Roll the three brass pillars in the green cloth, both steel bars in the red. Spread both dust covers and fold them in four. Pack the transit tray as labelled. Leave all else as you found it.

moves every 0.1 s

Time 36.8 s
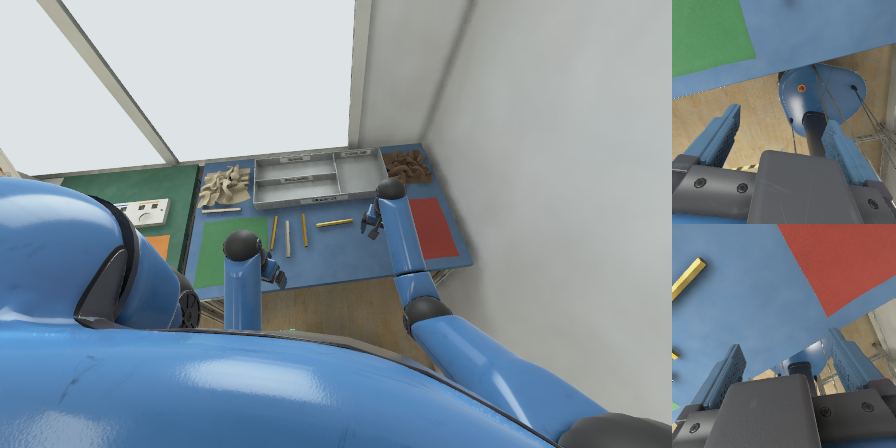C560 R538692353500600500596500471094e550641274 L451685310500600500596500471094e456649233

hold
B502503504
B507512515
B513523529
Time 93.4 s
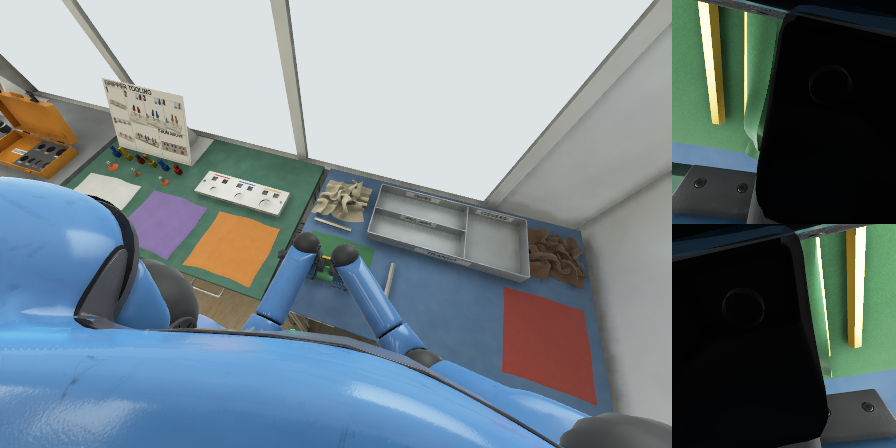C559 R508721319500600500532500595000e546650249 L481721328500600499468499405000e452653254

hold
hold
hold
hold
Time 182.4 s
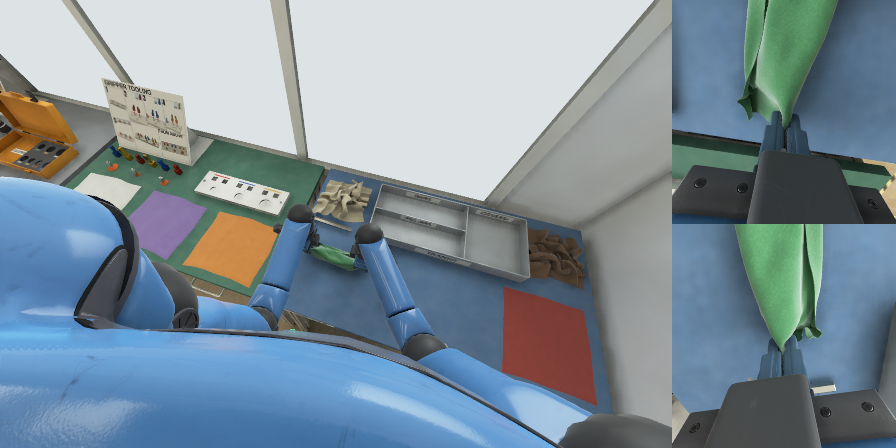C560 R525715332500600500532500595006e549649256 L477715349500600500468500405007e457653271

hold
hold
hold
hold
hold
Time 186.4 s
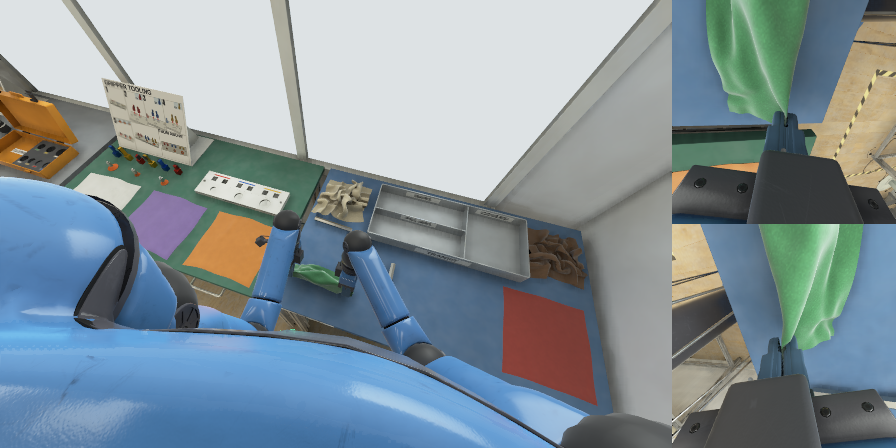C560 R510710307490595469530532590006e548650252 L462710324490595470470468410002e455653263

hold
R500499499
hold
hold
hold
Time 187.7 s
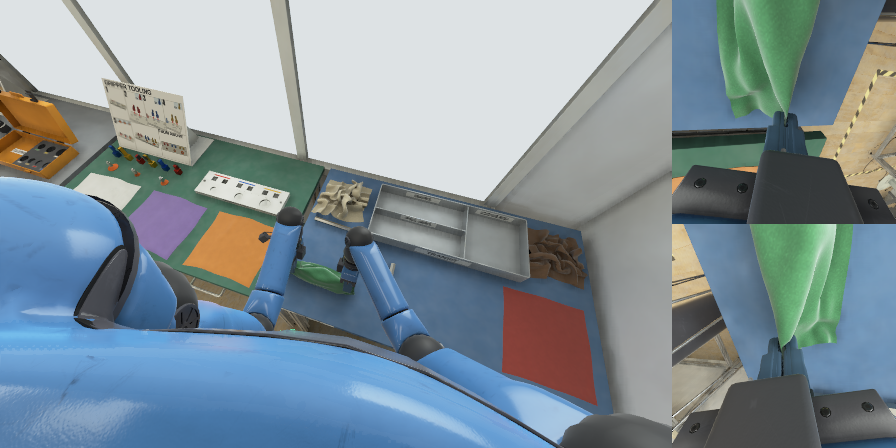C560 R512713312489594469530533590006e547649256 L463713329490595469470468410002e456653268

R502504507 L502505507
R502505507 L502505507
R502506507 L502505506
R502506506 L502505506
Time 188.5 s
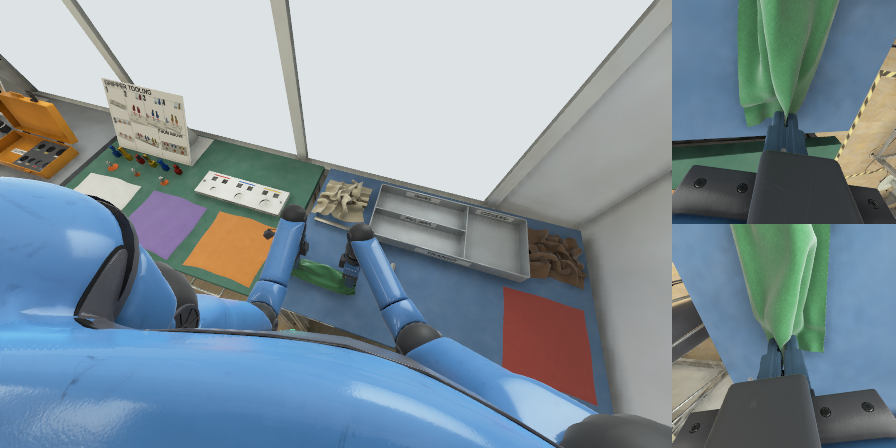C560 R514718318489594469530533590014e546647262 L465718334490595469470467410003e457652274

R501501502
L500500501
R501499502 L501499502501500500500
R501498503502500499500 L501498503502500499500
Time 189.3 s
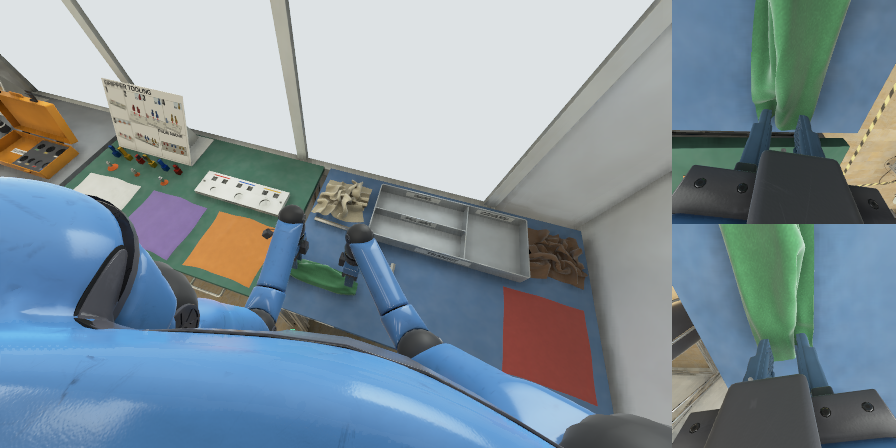C560 R514715320493598480531521593030e546648258 L466715336493598481469480407028e456653270

R497487498514500495500 L501488497514500495500
R497488497514500495528 L501488497514500495538
R498491498510500497500 L501490497510500497500
R499494500506500498500 L501494498506500498500
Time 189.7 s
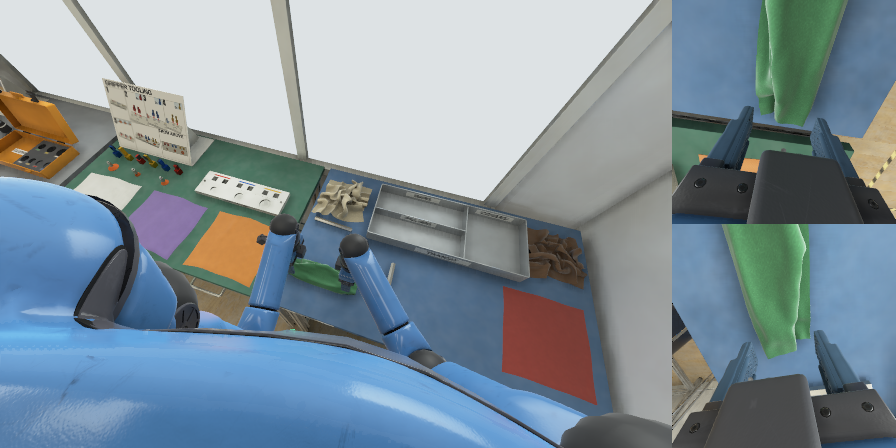C559 R513710320499600498532502595065e548651250 L466710335499600498468498405066e454654258

R500497501503500499500 L501497500503500499500
hold
hold
hold
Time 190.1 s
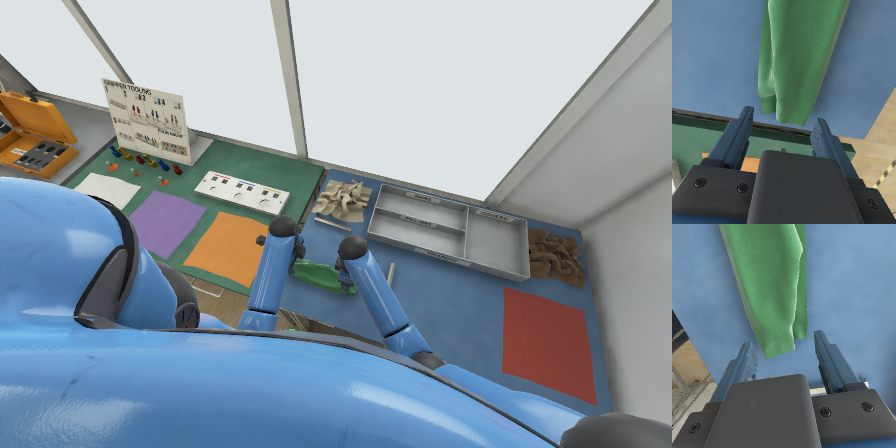C560 R513710319500600500532500595065e548651247 L466710335500600500468500405066e454653256

R499501500 L501501500
R499502502500500500483 L503502501500500500482
R498503505 L506504504
R498505508500500500468 L508505505500500500467
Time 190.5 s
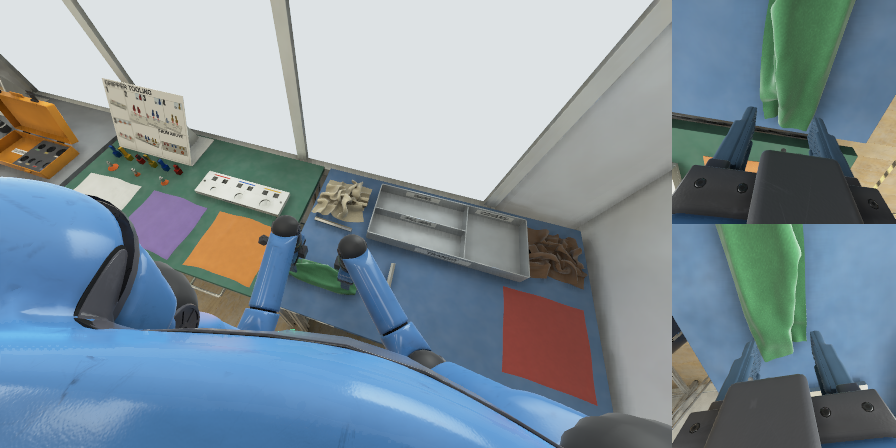C559 R512711321500600500532500595050e548651249 L468711336500600500468500405053e454653257

R498506510 L509506506
R497506510500500500475 L509506506500500500473
R497506509 L509506506
R497506509500500500480 L509505506500500500481
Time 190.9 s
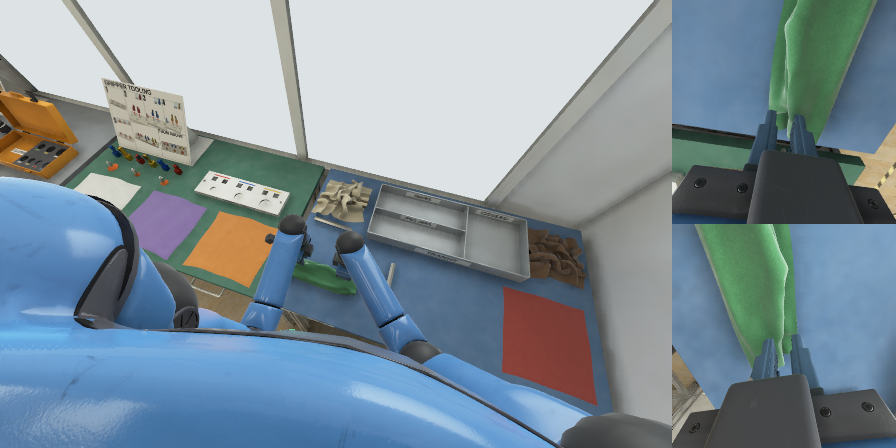C560 R511714325500600499532501595012e546649253 L472714339500600500468500405012e454653260

R497506509 L509506505
R497506509 L509507505
R498508506 L506508504
R499509504 L504509502
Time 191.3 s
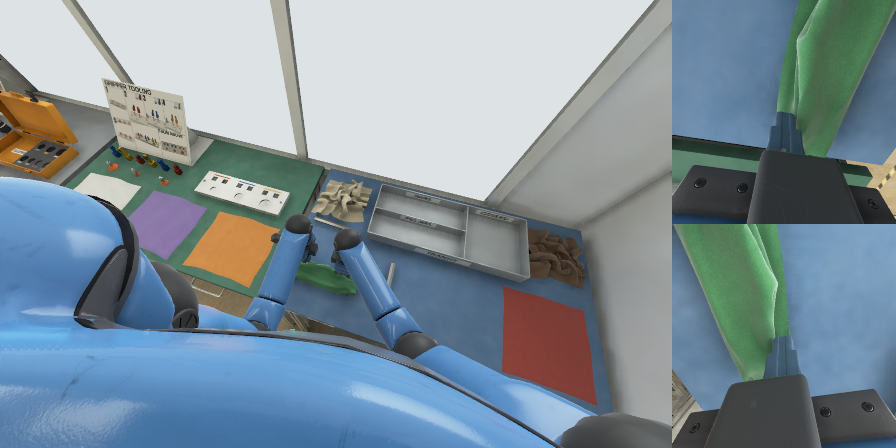C560 R510717328500600499532501595000e544648257 L475717340499600500468500405000e455653263

R500511501 L502511501
R500511500 L501511500
R500510500 L500510500
R500508500 L500508500
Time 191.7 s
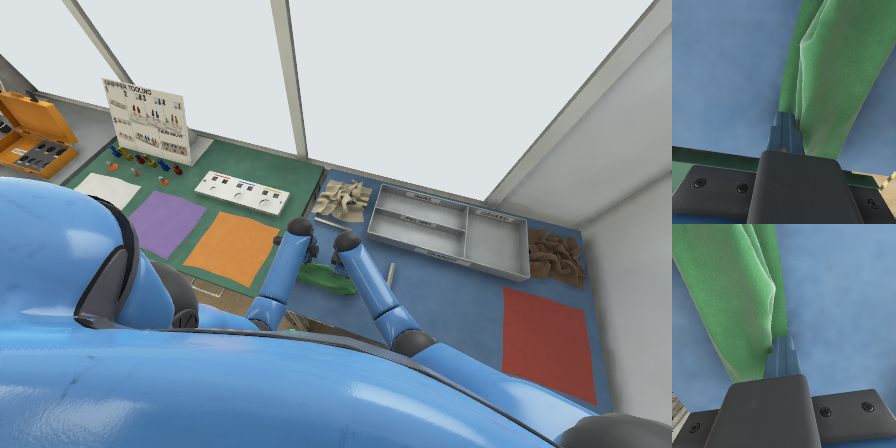C559 R510722329500600499532501595000e544647258 L476722341500600500468500405000e455653264

R500506500 L500507500
R500505500 L500505500
R500503500 L500503500
R500501500
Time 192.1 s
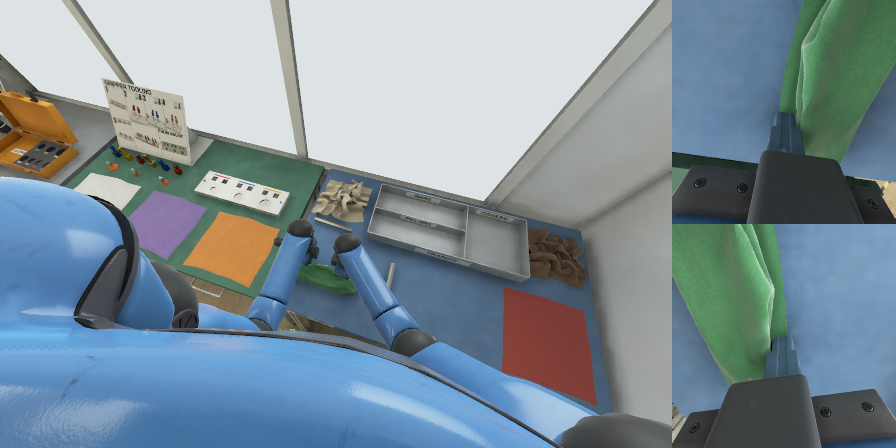C560 R510724329500600499532501595000e543647259 L476724341500600500468500405000e455653264

hold
L500500499
hold
L500500500
hold
R500501500
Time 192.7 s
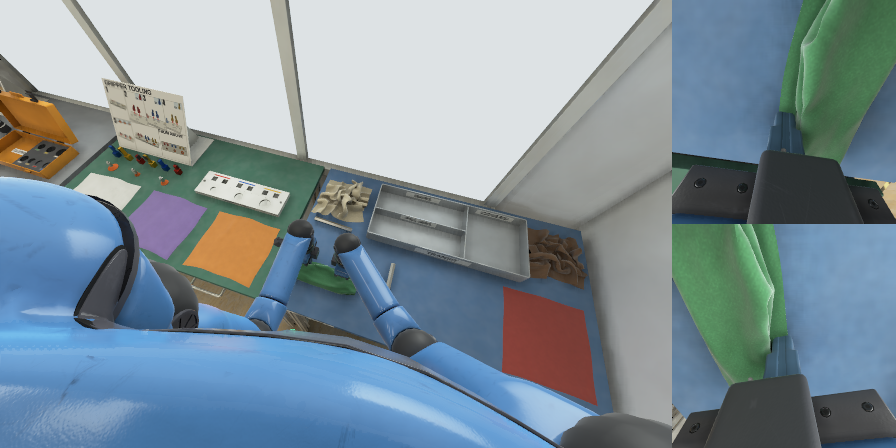C560 R510724329500600499532501595000e543647259 L476724341500600500468500405000e455653264

R500502500 L500500500
R500502500 L500501500
R500502499
hold
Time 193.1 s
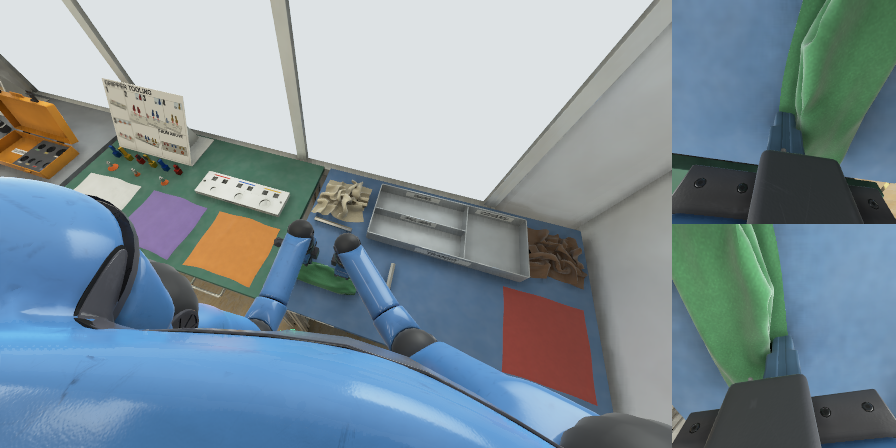C559 R510725329500600499532501595000e543647259 L476725341500600500468500405000e455653265

R500502500
R501501502 L500500502
R501501503 L501500504
R502502505 L502501506
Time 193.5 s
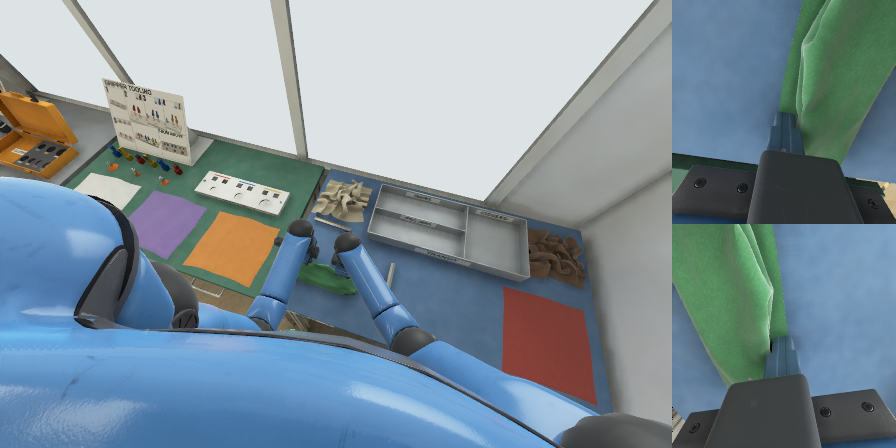C559 R510725330500600499532501595000e543647260 L476724342500600500468500405000e456653266

R503501507 L502501507
R503501507 L502500507
R502502507 L503501507
R502502508 L503501507
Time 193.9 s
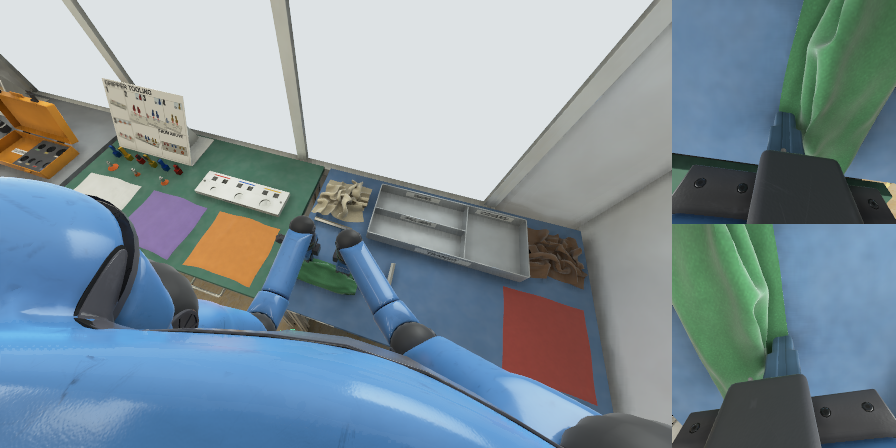C559 R511725333500600499532501595000e543646262 L477725345500600500468500405000e457653269

R503501508 L502501507
R503501507 L502501507
R503501507 L502501507
R503502507 L502501507
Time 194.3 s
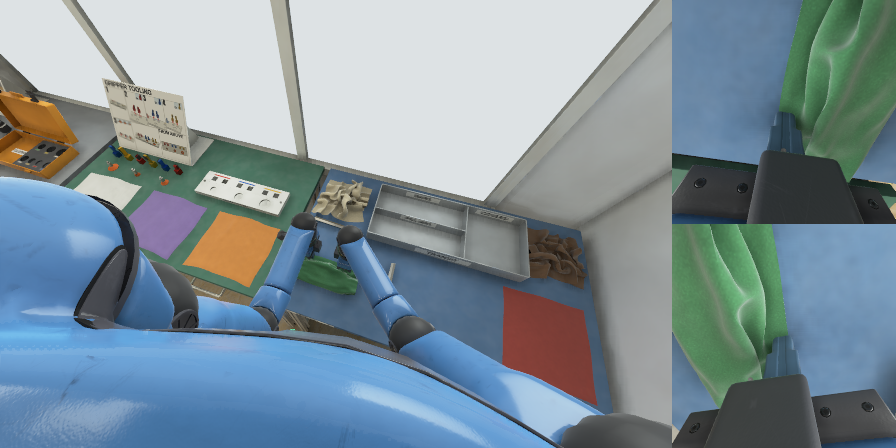C559 R512725336500600499532501595000e542645265 L478725348500600500468500405000e457653272

R503502508 L502501507
R503501507 L502501507
R502501507 L502501507
R502502505 L502501505
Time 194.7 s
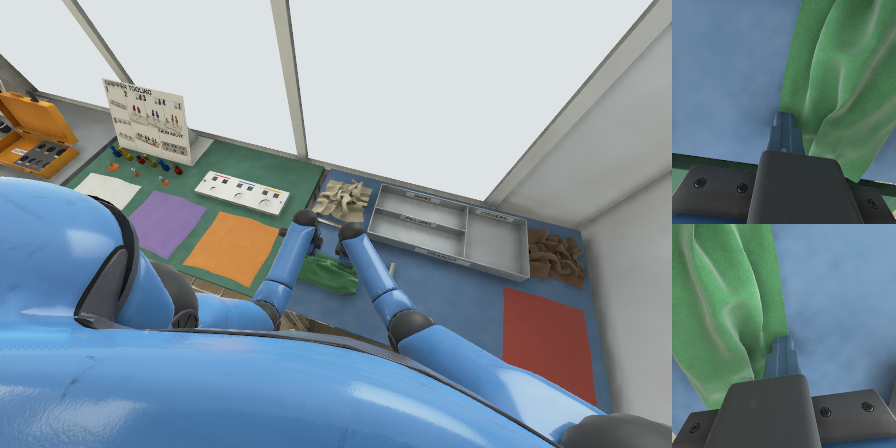C559 R513725339500600499532501595000e542643268 L479725351500600500468500405000e458652275

R501502503 L501501503
R501502501
hold
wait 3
R501501500
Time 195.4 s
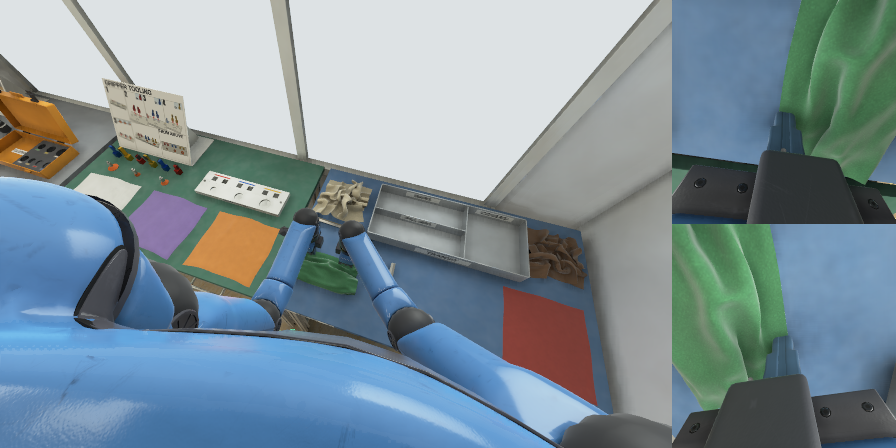C559 R513725340500600499532501595000e542643269 L479725351500600500468500405000e458652276

R501501501 L501501501
R501501502 L501501502
R501502504 L501501504
R502501505 L501501506
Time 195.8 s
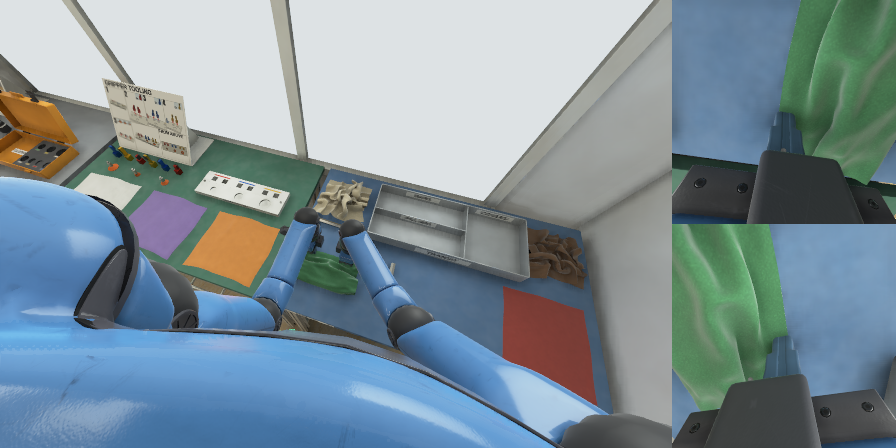C559 R514725341500600499532501595000e542642270 L480725352500600500468500405000e459652277

R502501506 L502501507
R502501507 L502501507
R502502507 L502501507
R502502506 L502501507
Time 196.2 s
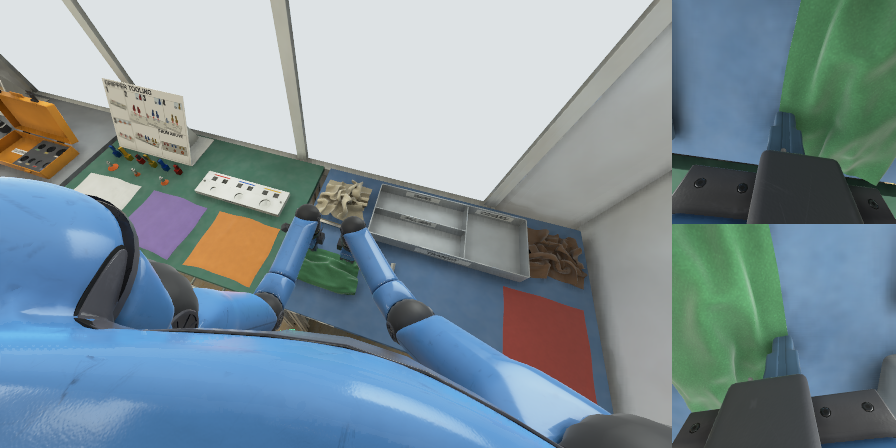C559 R515725344500600499532501595000e541641273 L481725355500600500468500405000e460651279

R503501506 L502501507
R503501506 L502501507
R502502507 L502501506
R502502506 L502501506
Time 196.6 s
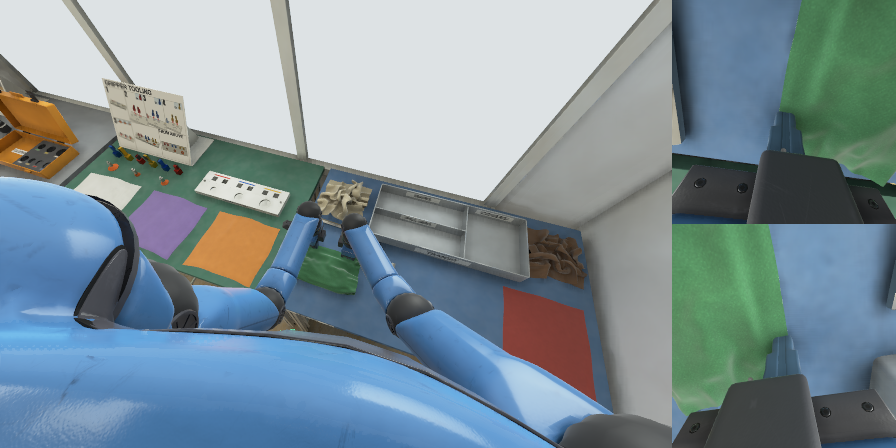C559 R516725347500600499532501595000e541639276 L481725358500600500468500405000e460651282

R502501504 L502501505
R501501503 L501501503
hold
hold
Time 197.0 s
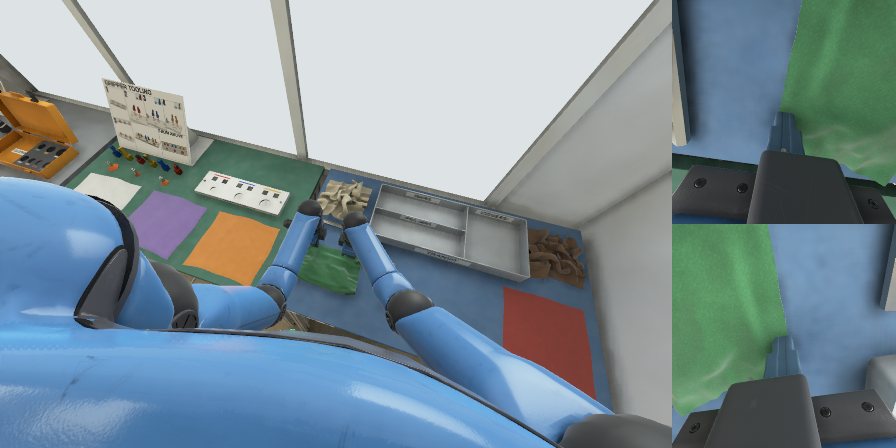C559 R516725347500600499532501595000e541638277 L482725359500600500468500405000e461650284

hold
hold
hold
R501499500500500500510 L500498500500500500510
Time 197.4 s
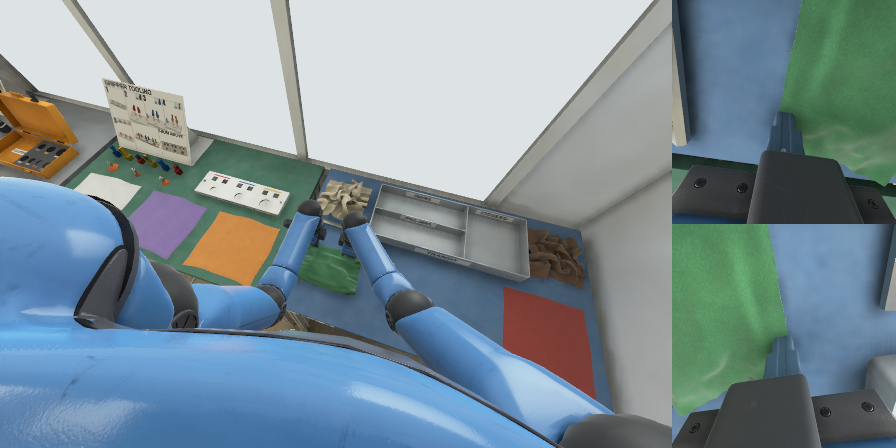C559 R516724347500600499532501595000e541638277 L482724359500600500468500405000e461650284

R500495499500500500521 L500494500500500500521
R499489499 L500489499
R498485497500500500535 L500486496500500500529
R495485491 L499485490
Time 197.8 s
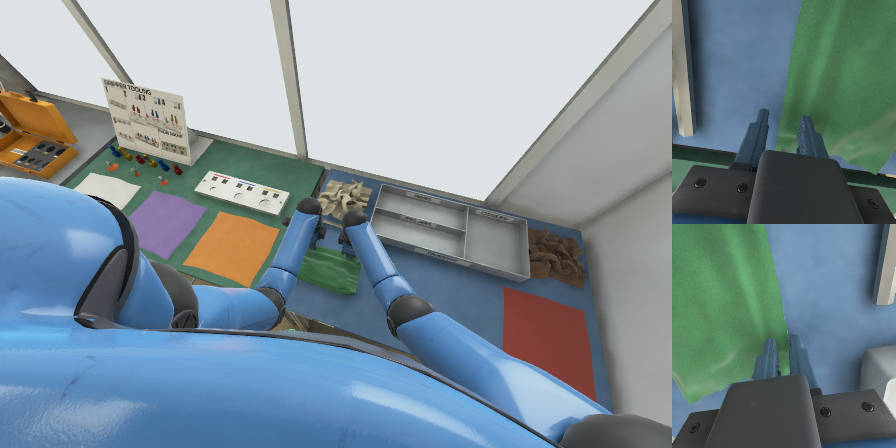C560 R515720346500600499532501595023e541640274 L482720357500600500468500405035e460651281

R492487486500500500532 L498486485500500500513
R489488482 L497488479
R487490479500500500516 L497490475500500500513
R486491477 L497491474
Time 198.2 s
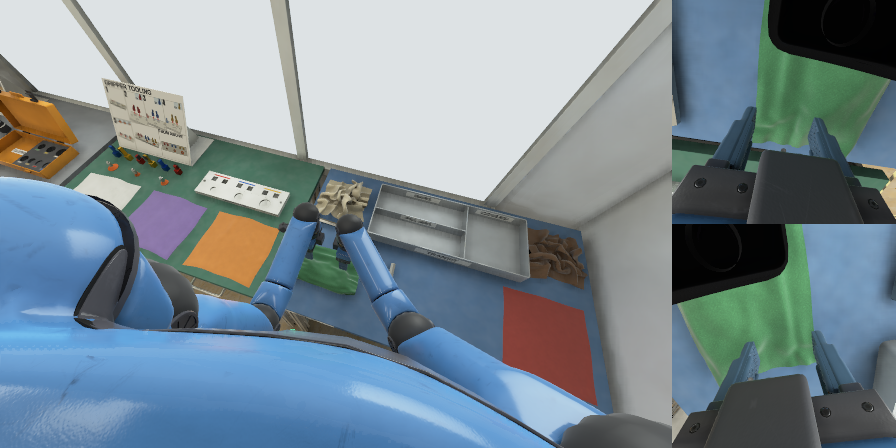C560 R511715338500600500532500595060e542644267 L481714348500600500468500405060e458653273

R486491477500500500509 L497491474500500500510
R487492478 L496492474
R488494478 L495495475
R490498478 L494498477
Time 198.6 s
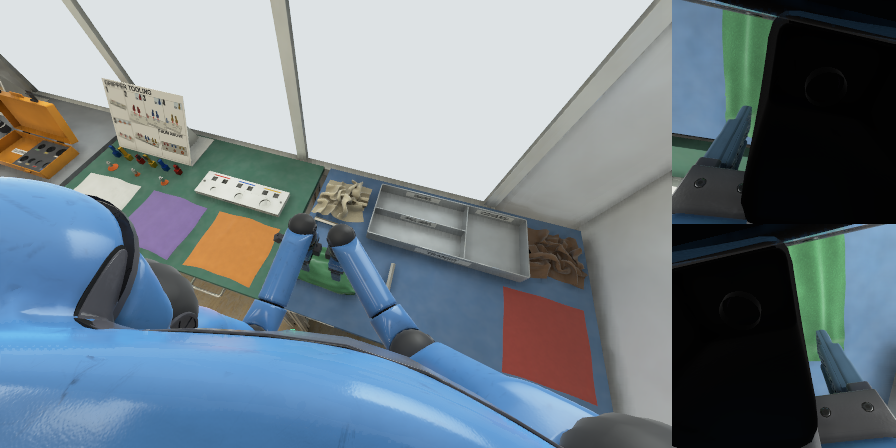C559 R505711328500600500532500595070e542647258 L479712337500600500468500405070e455653262

R492501478 L494500478
R493502480 L494503480
R494504483 L494505482
R496506488 L496506488
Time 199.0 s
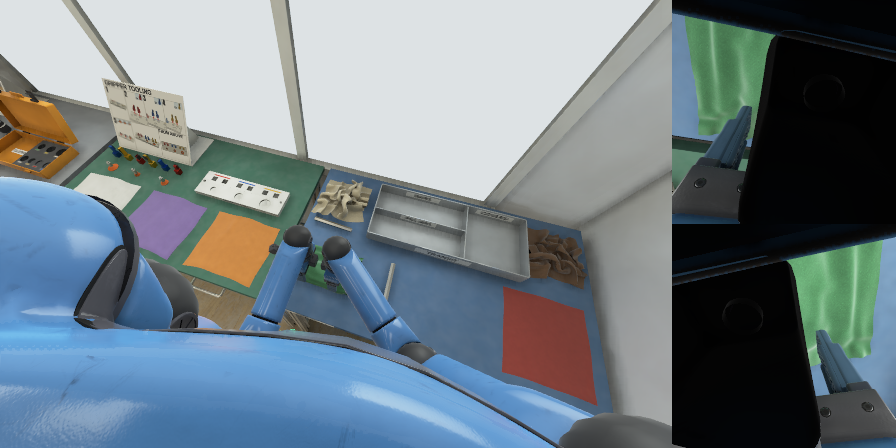C559 R502713320500600500532500595070e543649252 L476713329500600500468500405070e452653253

R498507494 L498507494
R499506497 L499506498
R499505499 L500504500
L500502500
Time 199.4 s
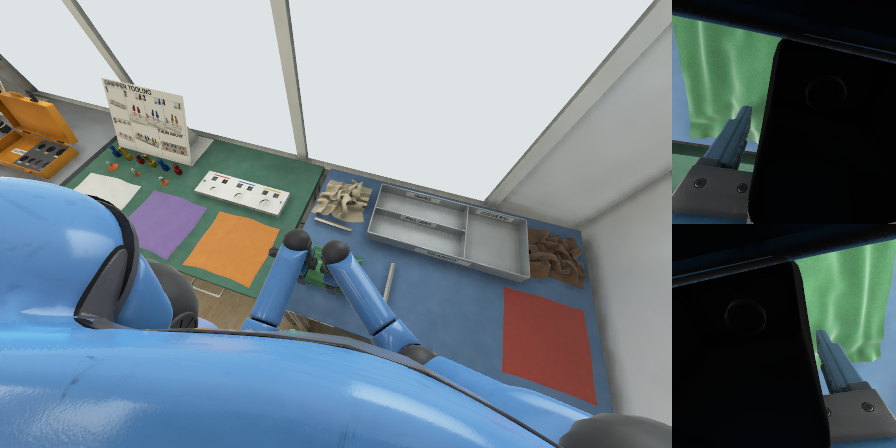C560 R502715319500600500532500595070e544650251 L476715328500600500468500405070e451653251

hold
hold
R501500500 L500500500
R501502500 L500502500
R500504500 L500504500
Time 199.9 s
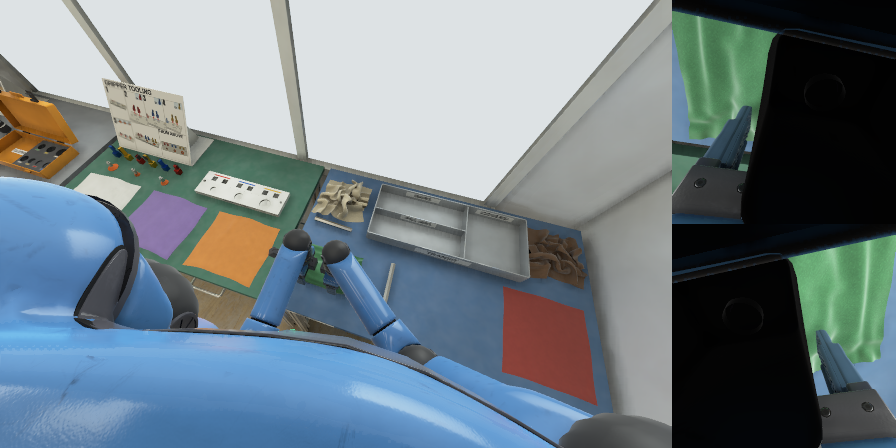C559 R502716319500600500532500595070e544650251 L476716328500600500468500405070e451653251

R500505500 L500505500
R500505500 L500505501
R500505500 L500505501
R500505501 L500505500
